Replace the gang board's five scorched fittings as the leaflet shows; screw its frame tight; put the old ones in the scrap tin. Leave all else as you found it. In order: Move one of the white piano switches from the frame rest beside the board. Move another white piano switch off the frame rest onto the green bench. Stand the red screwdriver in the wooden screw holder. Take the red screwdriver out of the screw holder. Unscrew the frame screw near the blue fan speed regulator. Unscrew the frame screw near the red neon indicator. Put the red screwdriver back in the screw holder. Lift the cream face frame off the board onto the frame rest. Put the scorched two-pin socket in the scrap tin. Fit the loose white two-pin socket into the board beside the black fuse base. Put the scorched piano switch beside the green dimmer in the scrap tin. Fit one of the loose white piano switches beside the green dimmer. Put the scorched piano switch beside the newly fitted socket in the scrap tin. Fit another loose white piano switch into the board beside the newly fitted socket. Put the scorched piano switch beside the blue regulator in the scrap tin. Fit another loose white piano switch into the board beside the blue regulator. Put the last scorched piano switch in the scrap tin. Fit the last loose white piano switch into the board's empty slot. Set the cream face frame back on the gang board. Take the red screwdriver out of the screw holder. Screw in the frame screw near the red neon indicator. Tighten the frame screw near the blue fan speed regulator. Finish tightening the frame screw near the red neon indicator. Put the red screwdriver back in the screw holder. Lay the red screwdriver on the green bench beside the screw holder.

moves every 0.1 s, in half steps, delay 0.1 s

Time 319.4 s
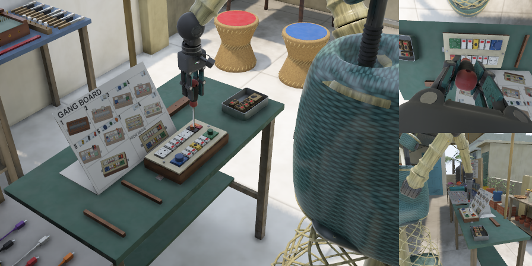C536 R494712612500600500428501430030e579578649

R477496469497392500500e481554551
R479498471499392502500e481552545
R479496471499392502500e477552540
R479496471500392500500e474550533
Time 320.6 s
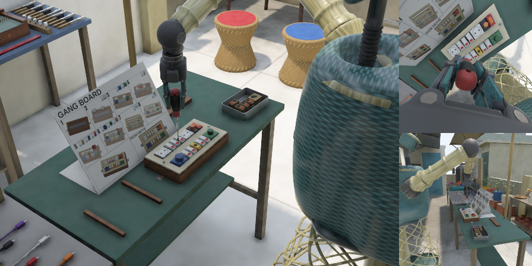C536 R479710593500600500600500508030e562610669

R479496471500392500500e468540504
R479498471500392500500e468538500
R479496471498392499500e470536498
R480496469500392500500e468536497
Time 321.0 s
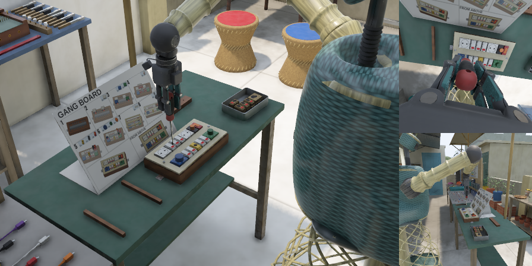C536 R475709587500600500562500578030e555619670

R479498468499392502500e468538497
R479500471500398500500e469534495
R483502476500408500500e471532492
R487508481500428500500e476540500
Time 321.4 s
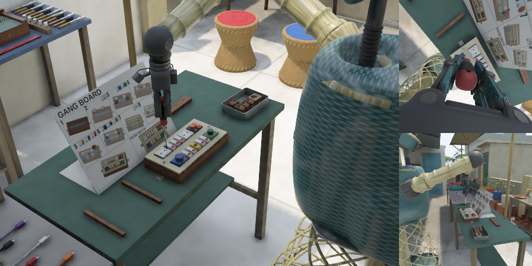C536 R470709580500600500487500599030e548626669

R492518487500454500500e480542503
R496520495500476500500e488530504
Re496512502
hold
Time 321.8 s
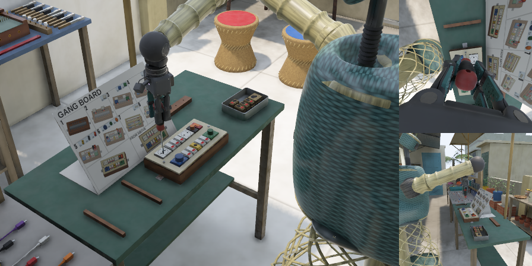C536 R468712577500600500451500587030e543634669

R501498498
hold
R500508500
R500520500498500499500
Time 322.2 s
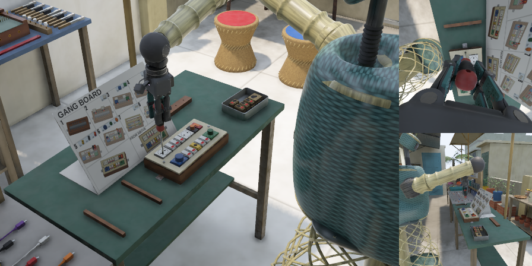C536 R468712577500600500450500587030e543634669

R501528498
R500530500
R500526500
R501520498
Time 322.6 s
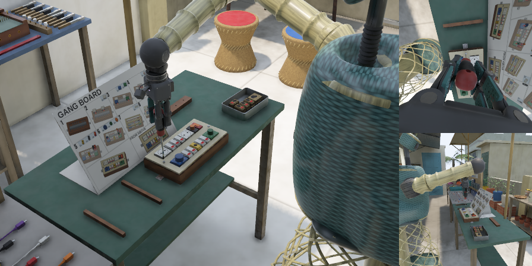C536 R468718577501600500450501587030e542637669

R501512498
hold
hold
R499506502498544499500e502500501
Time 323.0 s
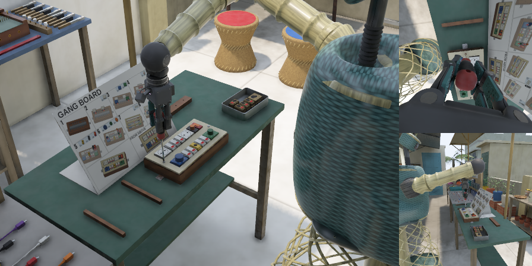C536 R468720577500600500450500587030e542637669

R499506502500588500500e502488497
R499506502500606500500
R499506502500606500500e504472491
R500506503500606500500e504474491
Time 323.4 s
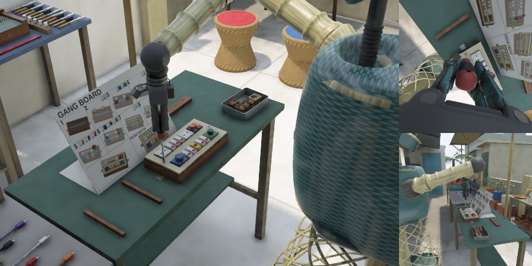C536 R468720578500600500499500600030e543634668

R502506501500608500500e504472488
R502506501500608500500e503468485
R500506500500608500500e502468484
R500506500501608498500
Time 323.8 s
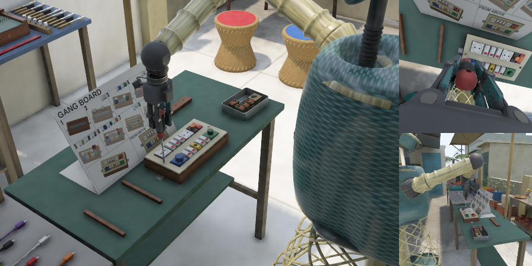C536 R468720578499600499571501570030e544627666

R500506500500606500500e501464478
R503506500500606500500
R501506498500608500500e502462477
R501506498500608500500
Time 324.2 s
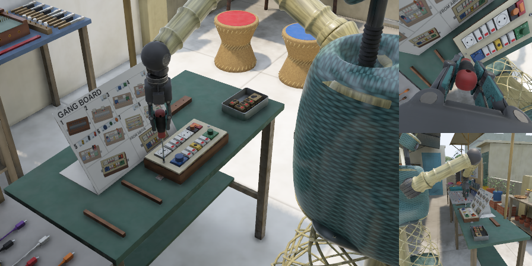C536 R468720579499600500600501499030e545619661

R500506497500608500500e500460468
R500506497500608500500
R500506497500610500500e501458464
R501506498500612500500
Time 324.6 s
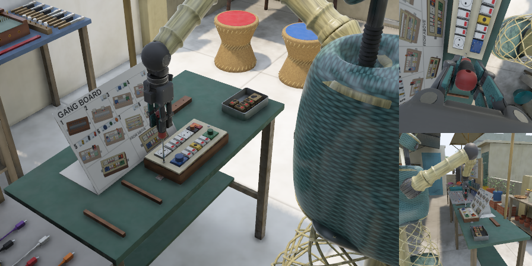C536 R468720578500600500568500427030e545609655

R500506497500612500500e501452454
R500508497500612500500
R498508499500612500500e500452444
R498508499500614500500e502452442
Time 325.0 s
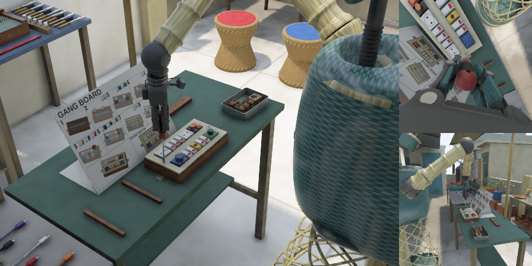C536 R468720578500600500492500400030e546599645

R500508497500614500500e501450432
R500508497502612501500e501448425
R500508497502612501500e502450421
R500508500502612501500e502452413
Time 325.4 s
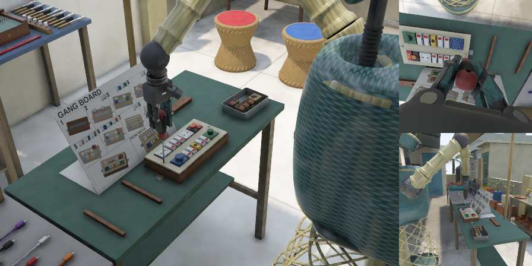C536 R468719578501600500421500439030e547588632

R500508500503614500500e501456408
R500508500503614500500e499460401
R500508500504612498500e498462396
R501508498504612498500e494470393
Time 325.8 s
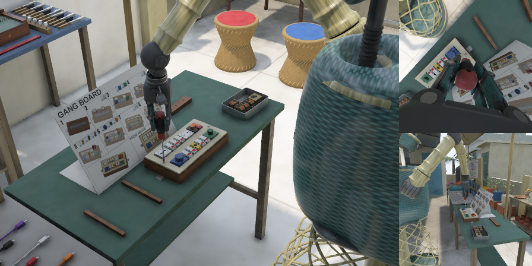C536 R468719578500600498402500519030e548579615

R501508498504612498500e496476392
R503508500504596498500e494484408
R503508500502554497500e493494444
Re493502475
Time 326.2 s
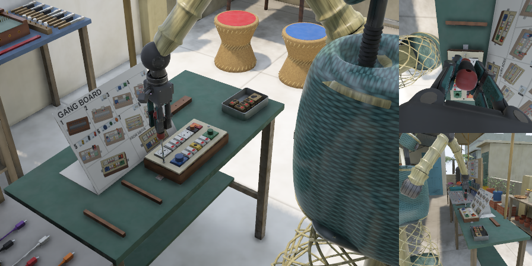C536 R468719578498600499444500583030e548573596

hold
hold
R498498499
R495490497502492497500
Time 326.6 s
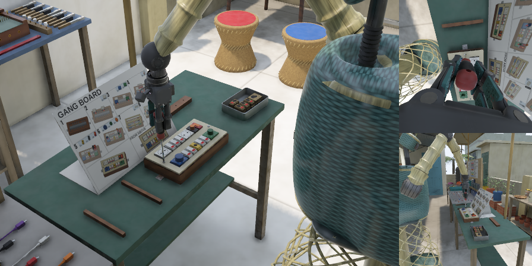C536 R468719578498600499450500586030e548573593

R496488495501454498500e499506536
R503492495500412500500e500514576
R506498499498394499500e499522592
R506500499498390499500
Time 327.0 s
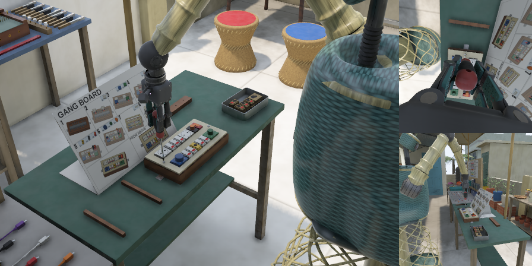C536 R467718577500600500424500565030e548574601

R504500498499390502500e499534592
R507500497499390502500
R508500503498390499500e497544591
R505500503498390499500e497548588
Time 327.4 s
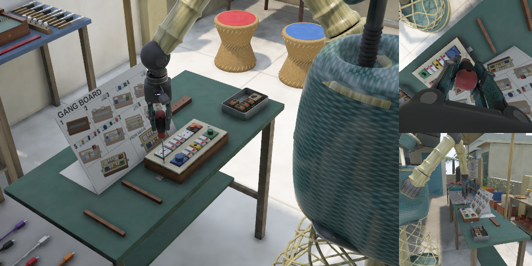C536 R469718577500600500401500487030e548581620

R502500504500390500500e497552584
R503500502500388500500
R502498504499388502500e498552569
R502498504499390502500e498554565
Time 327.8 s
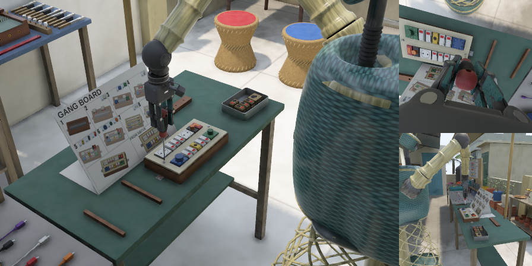C536 R470718578501600500443501418030e548591638

R501500506500390500500e496556561
R499502504500390500500
R498500503500392500500e495554548
R498500503500394500500
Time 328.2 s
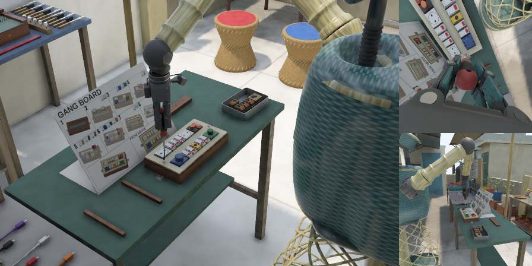C536 R470718579500600500523500403030e547603651

R496500502500394500500e495550535
R496500502500394500500
R494500501500394500500e494546530
R494500501500394500500
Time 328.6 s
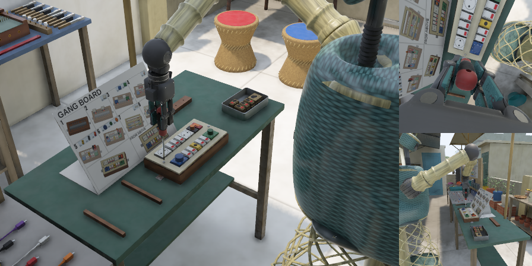C536 R469718580500600500586500449030e547613659

R496500499500394500500e492544521
R495500497500394500500
R496500495500394500500e492542519
R496500495500394500500
